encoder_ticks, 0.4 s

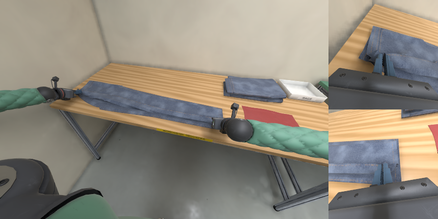R joints 81 48 -101 135 -161 70 -95, 666 -78 845, 77 24 -60, 30 -96 0, 4. L joints 71 105 -95 104 46 -6 45, 613 840 845, 88 9 -48, 10 -100 0, 7. Torso joints 571. Base. Head 20 42. Camera 136 33 1337, 69 25 -67, 34 -94 0
2966,2597,902,3582,216,2846,970,4,2859,3243,965,3232,2568,1980,2565,7,571,0,0,2048,2277,2525

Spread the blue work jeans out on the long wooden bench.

2966,2595,901,3587,226,2854,968,45,2838,3245,979,3235,2577,1976,2557,39,571,0,0,2048,2277,2525
